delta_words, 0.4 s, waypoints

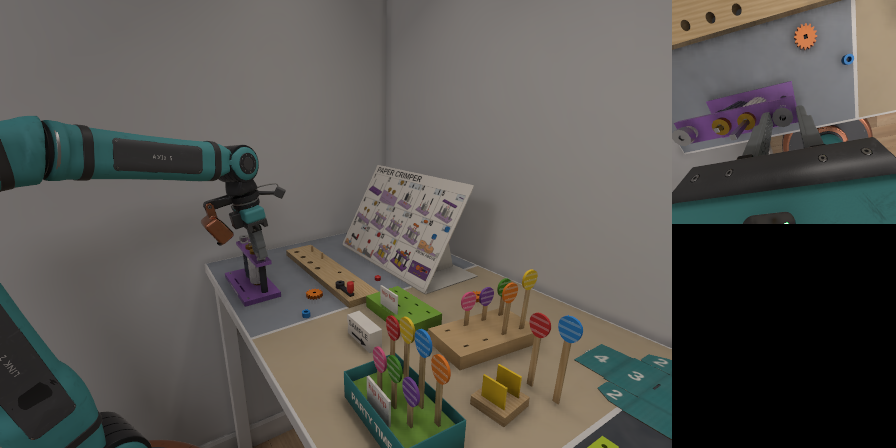R -204 352 891, 15 99 6, 48 -2 -87, 34. Base. Camera 1281, -1 31 95, 100 4 0

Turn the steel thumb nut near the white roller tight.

R right 3 away 2 tipnear 3 tipleft 8 B500500500
